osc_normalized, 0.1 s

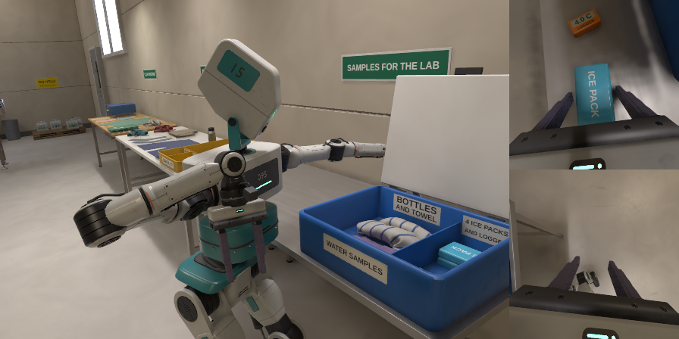R 309 -313 212, 18 -11 -98, -54 -84 0, 69. L 427 742 23, 40 -14 -91, -42 -91 -5, 105. Base. Camera 799 -906 687, -58 77 -28, 81 58 -7

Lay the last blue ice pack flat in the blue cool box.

[0.000, 0.000, 0.000, 0.000, 0.000, 0.000, -0.08, 0.000, 0.000, 0.000, 0.000, 0.000, 0.000, -0.51, 0.000, 0.000, 0.000]
